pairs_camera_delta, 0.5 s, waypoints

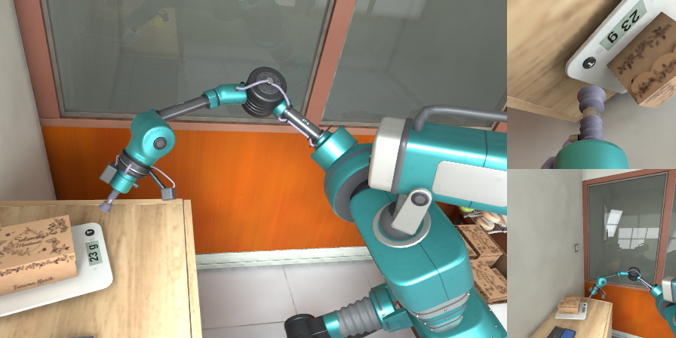R -302 81 782, -58 80 14, 9 24 -97, 40. Camera 650, 15 -78 -60

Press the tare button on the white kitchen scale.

position x=-7 y=+6 z=+0 rotation rx=-0.3 ry=-0.1 rz=+0.4
